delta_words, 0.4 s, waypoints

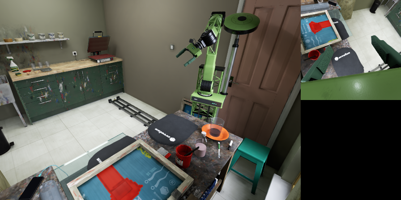R 236 264 1168, -77 63 -10, -42 -38 83, 104. Base. Camera 1736, 0 46 89, 100 0 0

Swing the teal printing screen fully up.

R left 49 down 78 near 16 tipnear 14 cw 20 tipright 5 close 5 B500500500
